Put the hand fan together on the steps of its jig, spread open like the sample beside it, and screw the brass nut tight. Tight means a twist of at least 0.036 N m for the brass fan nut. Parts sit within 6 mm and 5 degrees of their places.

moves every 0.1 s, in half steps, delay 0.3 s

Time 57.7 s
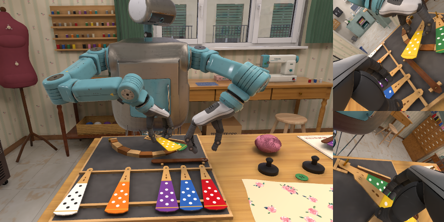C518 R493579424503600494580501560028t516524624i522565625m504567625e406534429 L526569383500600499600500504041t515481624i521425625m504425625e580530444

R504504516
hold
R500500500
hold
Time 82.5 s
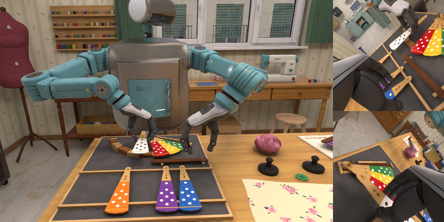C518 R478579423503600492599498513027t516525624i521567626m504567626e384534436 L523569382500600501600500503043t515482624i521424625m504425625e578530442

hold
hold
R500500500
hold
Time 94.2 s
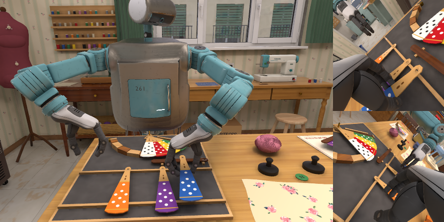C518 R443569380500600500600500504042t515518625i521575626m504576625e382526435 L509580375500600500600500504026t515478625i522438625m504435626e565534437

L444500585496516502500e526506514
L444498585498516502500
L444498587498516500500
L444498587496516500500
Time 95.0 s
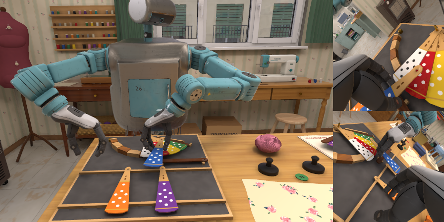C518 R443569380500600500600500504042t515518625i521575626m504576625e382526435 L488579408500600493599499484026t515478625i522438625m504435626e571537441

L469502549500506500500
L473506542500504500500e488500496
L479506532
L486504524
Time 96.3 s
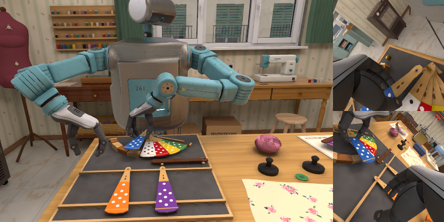C518 R443569380500600500600500504042t515518625i521575626m504576625e382526435 L474580429499600492597499475026t515478625i522438625m504435626e567540440

L504504510
L502504504
L500504502
L500506500
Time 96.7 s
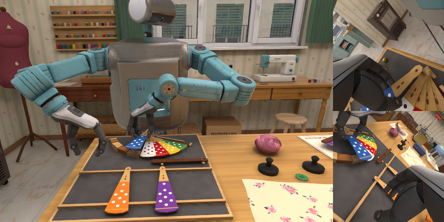C518 R443569380500600500600500504042t515518625i521575626m504576625e382526435 L475581433498600492597500475026t515478625i522438625m504435626e569541441

L500508500
L500508500
L500508500
hold
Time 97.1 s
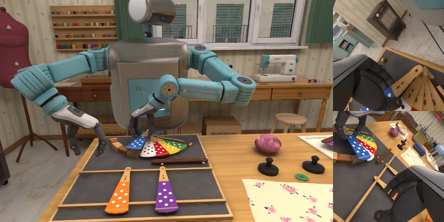C518 R443569380500600500600500504042t515518625i521575626m504576625e382526435 L475582433498600492597500475026t515478625i522438625m504435626e569541441

hold
hold
L502500500
hold
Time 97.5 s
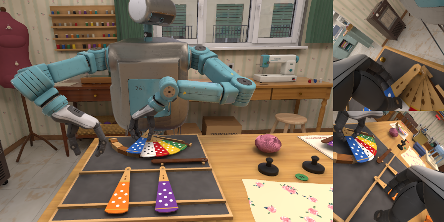C518 R443569380500600500600500504042t515518625i521575626m504576625e382526435 L475584433498600493597500475026t515477625i522438625m504435626e569542442

L502500500
hold
hold
L500506500
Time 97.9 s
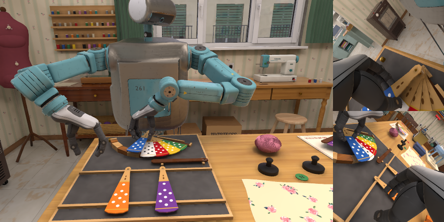C518 R443569380500600500600500504042t515518625i521575626m504576625e382526435 L476584433498600492597500475026t515477625i522438625m504435626e569542442

L500512500
L500510500
hold
hold
Lt501493499i500504499m500502499
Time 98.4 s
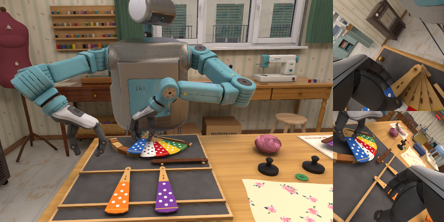C518 R443569380500600500600500504042t515518625i521575626m504576625e382526435 L476585433498600492597500475026t515477625i522438625m504435626e569543442

Lt500498500i500501500m500501500
Lt500501500i500499500m500499500
Lt500501500i500499500m500499500
L500502500t500502500i500498500m500498500
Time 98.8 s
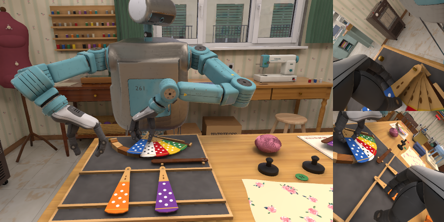C518 R443569380500600500600500504042t515518625i521575626m504576625e382526435 L476585433498600492597500475027t515478625i522437625m504435626e569543442

Lt500502500i500498500m500497500
Lt500506500i500493500m500493500
Lt500508500i500490500m500492500
hold
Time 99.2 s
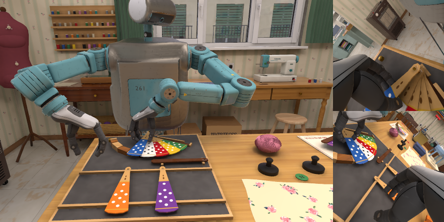C518 R443569380500600500600500504042t515518625i521575626m504576625e382526435 L476585433498600492597500475030t515479625i522435625m504433626e569543442

Lt500506499i499495500
R502500498 L500498500m501499499
R510502496 L500488500t500502500
R522506490 L500476498t500497501
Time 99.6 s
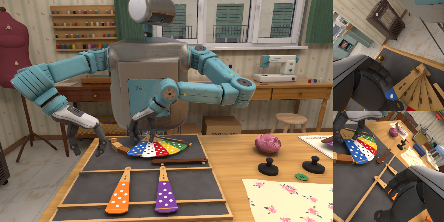C518 R443569380500600500600500504042t515518625i521575626m504576625e382526435 L476586433498600492597500475045t515485625i522426625m504425626e569543442

R544514483 L506460492t500494501
R566522475e559502473 L516450482502498500500t500494500
R577526471e570502473 L537460463502494500500
R575526471e576504475 L553478443502490500500
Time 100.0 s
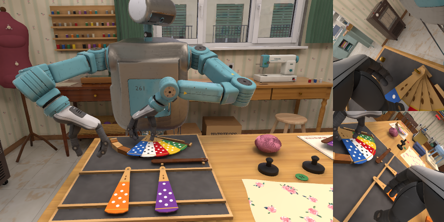C518 R446570378500600500600500504042t515518625i521575626m504576625e387527433 L476582433498600492597500475047t515487624i521425625m504424625e569541441

R564530477 L563486429504488500500
R550532481 L567490423504488500500
R534530487 L569490421504488498500
R522522492 L571492421504488498500
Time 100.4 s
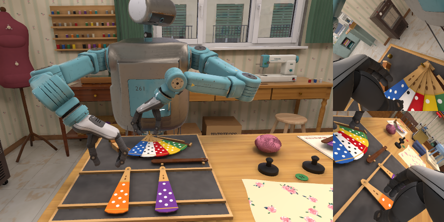C518 R460575373500600500600500504042t515518625i521575626m504576625e399527429 L483575425498600493598500479042t515482624i521425625m504424625e574537442

R512512496 L571492421502488500500
R504504498 L571492421502488500500e512482502
L569490423502486498500
L569490423502486498500
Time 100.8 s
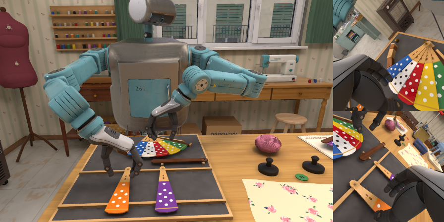C518 R469581370500600500600500504042t515518625i521575626m504576625e410529427 L500573407499600497599501489042t515482624i521425625m504424625e580534445

L563492429502488498500
L555494439502490500500
L541496457502494500500
L525496472502496498500
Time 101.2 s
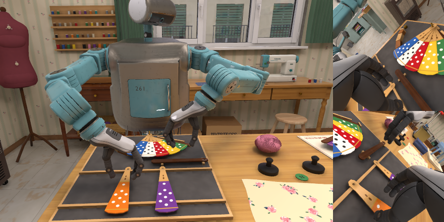C518 R469581370500600500600500504042t515518625i521575626m504576625e410530427 L515571391499600499600501499042t515482624i521425625m504424625e580531444

L510498486
hold
L500500500
hold
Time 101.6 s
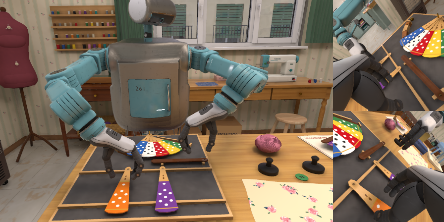C518 R469581370500600500600500504042t515518625i521575626m504576625e410530427 L522570382499600501600501503042t515482624i521425625m504424625e578530442

R500502500
R500508500500502500500
R500518500
R500526500502502500500
R500532500502504498500
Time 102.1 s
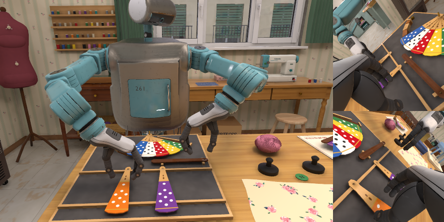C518 R469582370500600500600500504042t515518625i521575626m504576625e410530427 L523570382500600501600500503042t515482624i521425625m504424625e578529442

R500528500
R500522500500502500500
R502512500
hold
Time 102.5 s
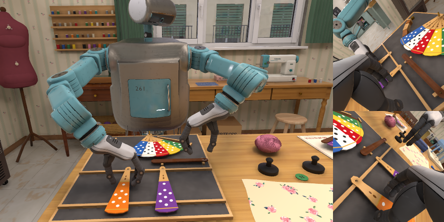C518 R469588370501600501600499502042t515518625i521575626m504576625e411533428 L523570382500600501600500503042t515482624i521425625m504424625e578530442

hold
Rt500505500i500497500m500497500
Rt500507500i500494500m500495500
hold
Ri500494500m500495500
Rt500507499i500494499m500495500
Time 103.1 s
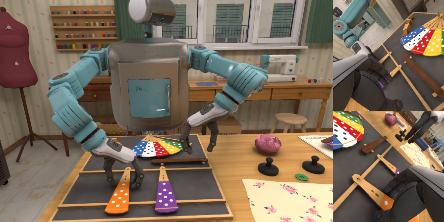C518 R469589370500600500600500501041t515518625i521574626m504574625e411533428 L522570382500600501600500503042t515482624i521425625m504424625e578530442

Rt500507499i500494500m500495500
Rt500507499i500494500m500495500
Ri500496500m500495500
Rt500502500i500499500m500499500
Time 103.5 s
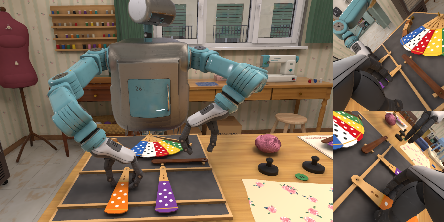C518 R469589370500600500600500501033t515520625i521567625m504568625e411533428 L522570382500600501600500503042t515482624i521425625m504424625e578530442

Rt500506499i500498499m500499499
Rt500511498i500495499m500498499
Rt500512498
Ri500494499m500496499
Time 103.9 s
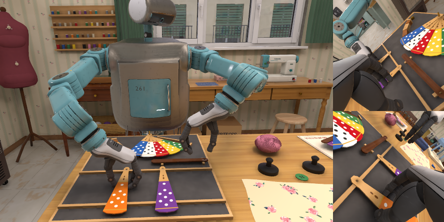C518 R469589370500600500600500501029t515520625i521563626m504565626e411533428 L522570382500600501600500503042t515482624i521425625m504424625e578530442

Rt501512498i499494498
hold
hold
Rt501507499i500496499
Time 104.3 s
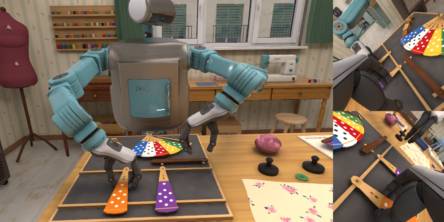C518 R469589370500600500600500501027t515521625i521562626m504565625e411533428 L522570382500600501600500503042t515482624i521425625m504424625e578530442

hold
hold
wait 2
Rt501505499
hold
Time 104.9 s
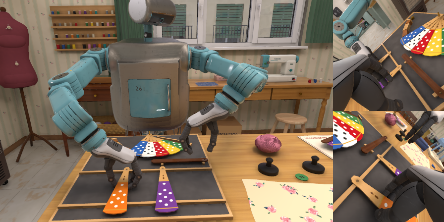C518 R469589370500600500600500501028t515521624i521562625m504565625e411533428 L523570382500600501600500503042t515482624i521425625m504424625e578530442

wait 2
R498492500
R498480500
R500466500t500506499
R500466500t499506499
R500478500
Rt499506499
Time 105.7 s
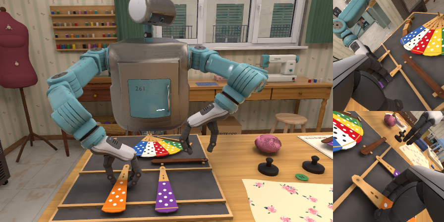C518 R469585370500600500600500501028t516520625i521562625m504564625e410532427 L522570382500600501600500503042t515482624i521425625m504424625e578530442

R500498500t499506499
hold
R500498502
R500492508
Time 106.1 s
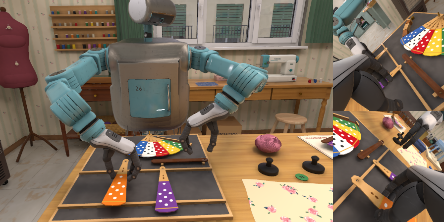C518 R469582370500600501600500501028t515520624i521562625m504564625e410531427 L522570382500600501600500503042t515482624i521425625m504424625e578529442

R502488518500504500500e468492503
R503486540500510500500
R501490562498518500500
R500494584498526500500
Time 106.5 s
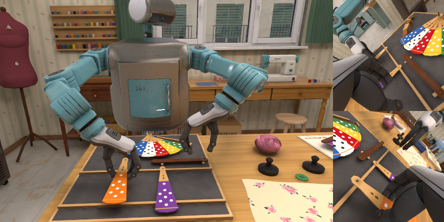C518 R469581371500600500600500501028t515520624i521562625m504564625e409531427 L523570382500600501600500503042t515482624i521425625m504424625e578529442

R504498600498530500500
R506498608498532500500
R506498610498534500500e439484529
R506498608498534500500
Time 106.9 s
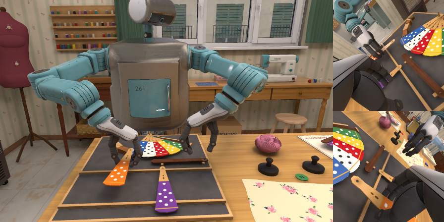C518 R469579388499600498598500482028t514520624i521562625m504564625e388529433 L522570382500600501600500503042t515482624i521425625m504424625e578530442

R506498606500532500500
R504498592500528498500
R505498576498524498500
R503502562500516500500
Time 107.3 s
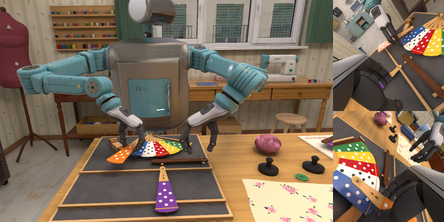C518 R470579408498600496592500462028t514520624i521562625m504564625e379527437 L522570382500600501600500503042t515482624i521425625m504424625e578529442

R503504552500510500500
R501506542
R501504530502502500500
R502502516
